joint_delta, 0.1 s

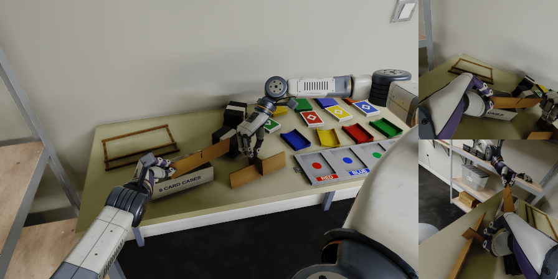R joints 71 51 -80 93 118 -62 -41, 498 -146 61, -27 16 -95, 24 97 9, 0, tips 16 39 124, 23 52 125, 8 52 124, -10 40 62, -21 40 56. L joints 75 61 -93 110 63 -11 83, 570 114 123, 3 -85 -53, -100 -1 -4, 0, tips 14 -39 124, 23 -52 125, 7 -53 125, -10 -42 56, -22 -42 51. Torso joints 683. Base. Camera 69 378 671, 60 -49 -63, -65 -76 -3

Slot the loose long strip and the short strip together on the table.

Rt502522490i497488495m498490494r500500497l500500498 L500500500500500500500501t500485494i498508497m499507496r500500500l500500500 B500500500
